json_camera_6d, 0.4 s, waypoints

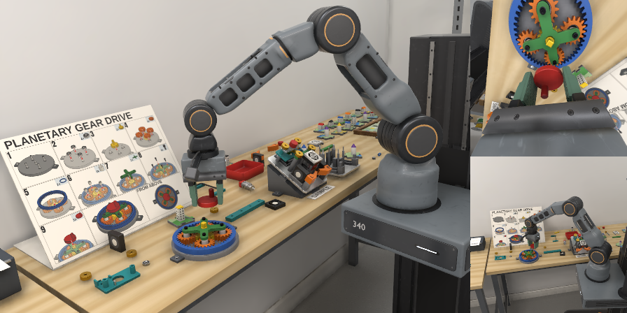R -63 94 1029, 7 95 30, -100 7 1, 47. Base. Camera 482, -7 -95 -29
{"arm": {"position": [-0.063, 0.094, 1.029], "rotation": [0.013, 0.302, -0.953, -0.997, 0.073, 0.010], "gripper": 0.047}, "base": [0.000, 0.000, 0.000]}

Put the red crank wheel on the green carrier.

{"arm": {"position": [-0.072, 0.124, 0.992], "rotation": [-0.104, 0.303, -0.947, -0.992, 0.035, 0.120], "gripper": 0.036}, "base": [0.000, 0.000, 0.000]}
